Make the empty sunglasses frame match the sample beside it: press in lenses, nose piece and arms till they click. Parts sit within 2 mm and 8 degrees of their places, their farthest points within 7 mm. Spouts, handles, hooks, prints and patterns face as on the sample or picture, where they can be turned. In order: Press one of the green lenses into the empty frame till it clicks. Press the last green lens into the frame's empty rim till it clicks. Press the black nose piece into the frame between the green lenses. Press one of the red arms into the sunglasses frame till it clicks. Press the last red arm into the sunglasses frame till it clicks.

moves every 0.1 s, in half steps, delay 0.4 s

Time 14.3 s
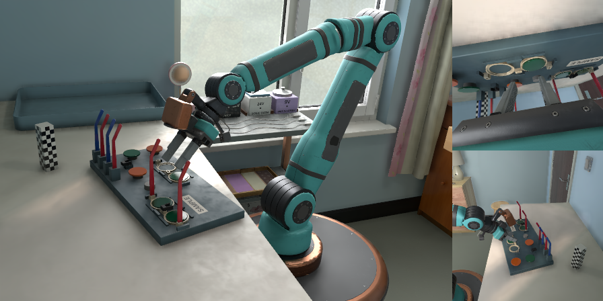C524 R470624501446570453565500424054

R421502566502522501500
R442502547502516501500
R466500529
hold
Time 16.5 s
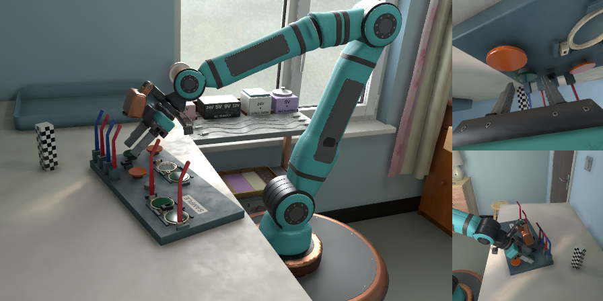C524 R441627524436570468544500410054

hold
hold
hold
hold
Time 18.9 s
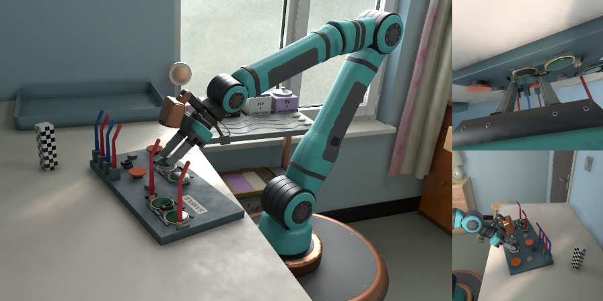C524 R467628511435569468544500410043

R501514498
hold
R501504498500500500510
R500500500500500500505
hold
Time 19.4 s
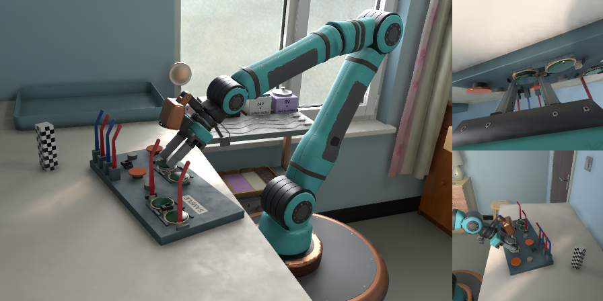C524 R467629511435569468544500410043

hold
hold
R502492501
R502486501
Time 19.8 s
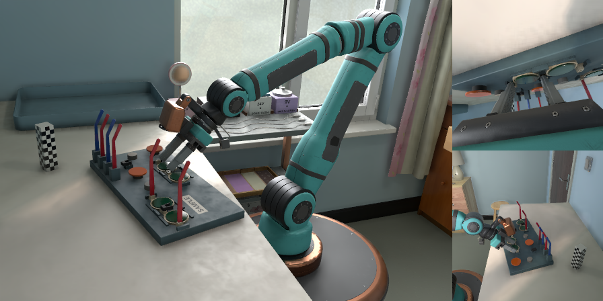C524 R467630511435569468544500410052

hold
hold
hold
hold
hold
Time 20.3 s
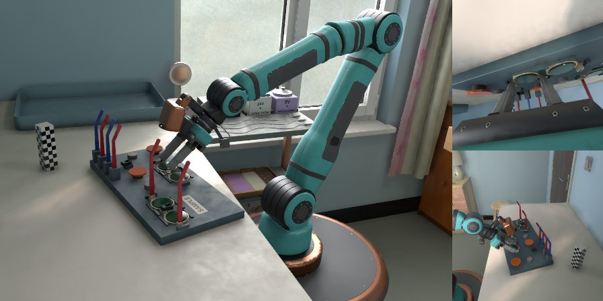C524 R467630511435569468544500410048

R501498498
R501498498500500500477
hold
R500498500
hold
R500500500
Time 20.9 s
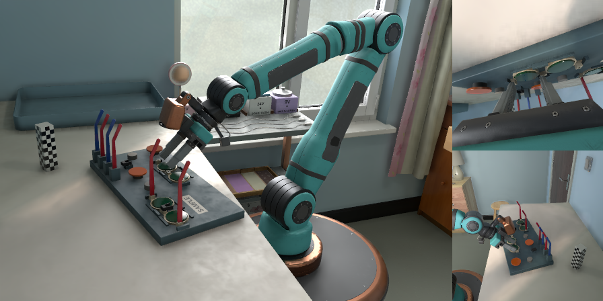C524 R467629511435569468544500410048

R498504499
R497510496
R497516496501500498500
R496522498502500496500
R496528498503500495500
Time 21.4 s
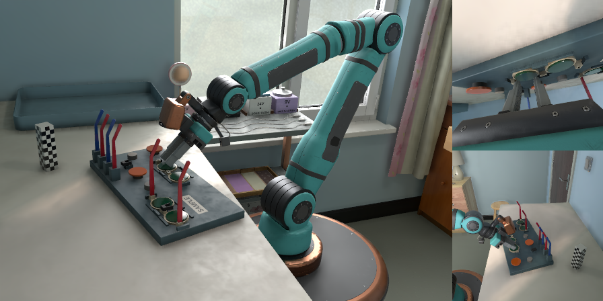C524 R467629511435569468544500410025

R496534498504500493500
R495540497
R495542497504500493500
hold
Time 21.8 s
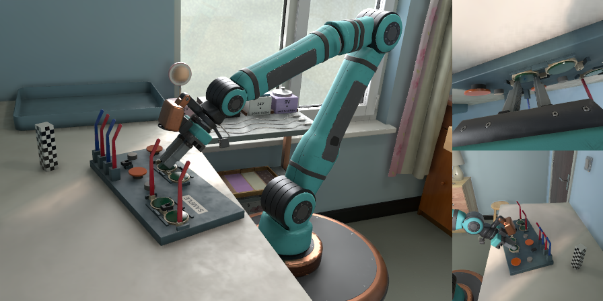C524 R466630511436570468544500410025

hold
hold
R498518499502500496500
R502496501500500500500
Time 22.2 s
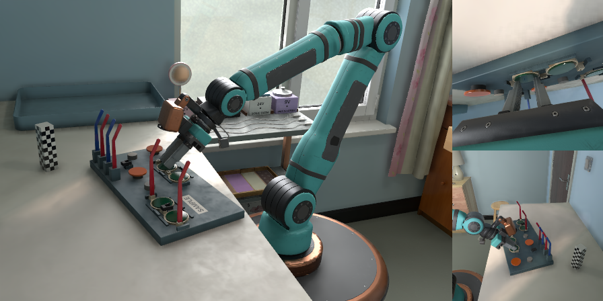C524 R466630511436570468544500410025

R500478500
R494466499500498500500
R470460497499492502500
R446464496498484504500
R423474492496476504504
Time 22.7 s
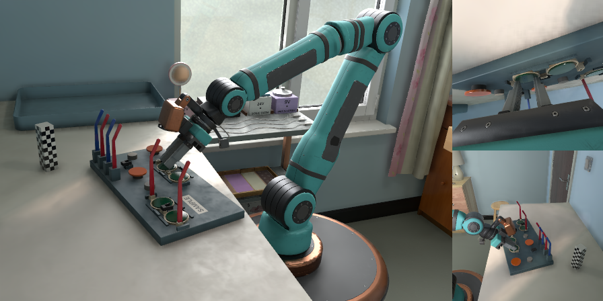C524 R466630511435569468544500410025

R409486492495472504500
R403492492496470507500
R407498494495472508500
R420498496496476509500
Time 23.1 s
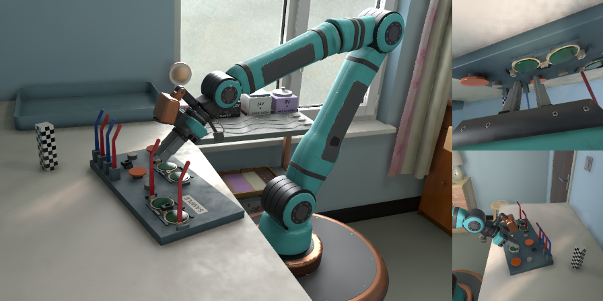C524 R462625510436569465549500413025

R442498497497482508500
R466498498
hold
R497498500
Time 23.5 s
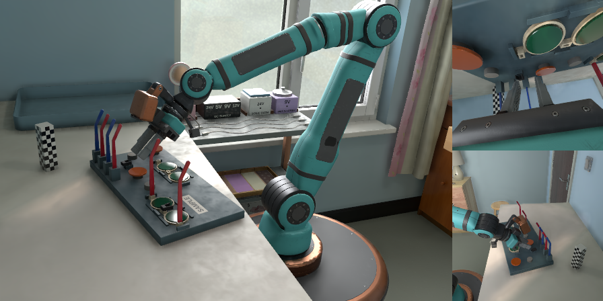C524 R447624509441566454561499421029

hold
hold
R495508496500502500500
R489516491
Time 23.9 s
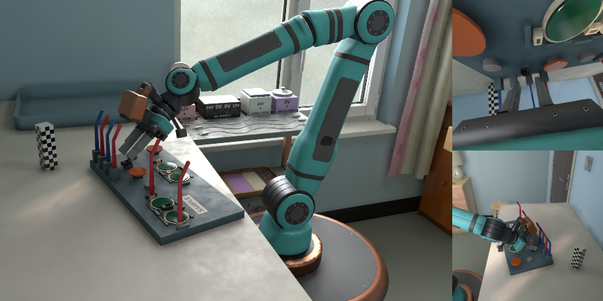C524 R442624509442564450566500425029

R486524488
R489522491500502500500
R495516493
hold
hold
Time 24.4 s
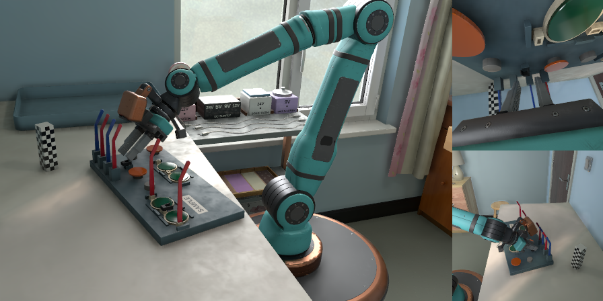C524 R441625508442564450566500425029

hold
R502498501500500500471
hold
hold
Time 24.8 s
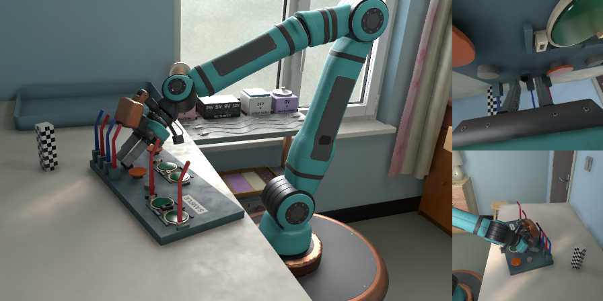C524 R439628507442564450565500424029

hold
hold
hold
R500490500
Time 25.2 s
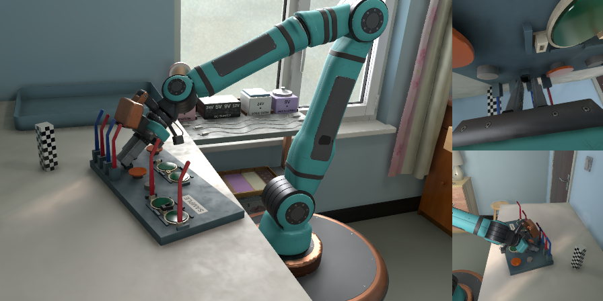C524 R439628507442564450565500424017

R504482501
R517470504
R539466507500502500500
R569470499500506500500
R594480488500510500500
R609488479500514500500
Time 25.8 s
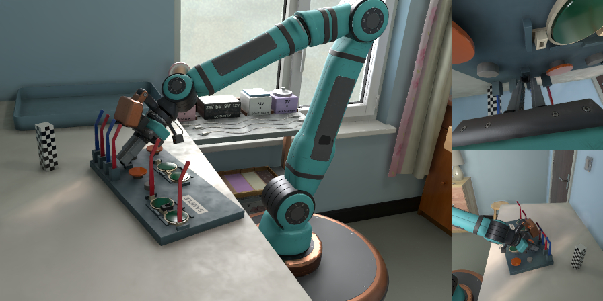C524 R439627507442564450565500424013

R611494474500514500500
R600504476498512499500
R584510481497508500500
R564518487
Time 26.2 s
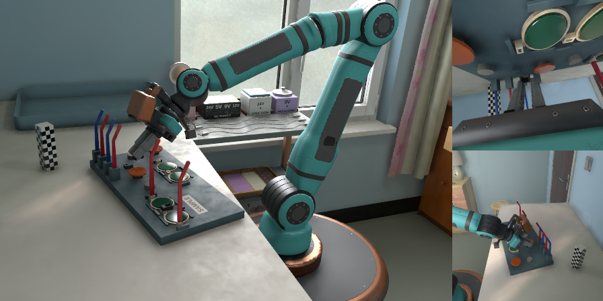C524 R447624507441565452563500422013

R545518492
R526514494500502500500
hold
hold
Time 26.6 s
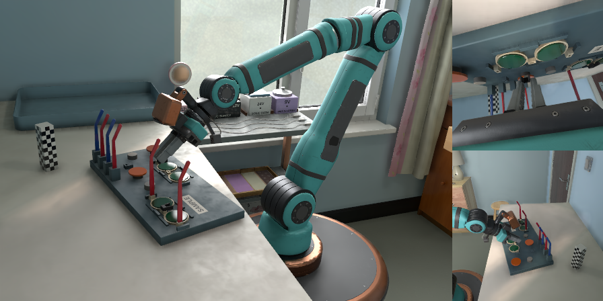C524 R464624503437564456557500418013

R503500499
hold
hold
R500504500
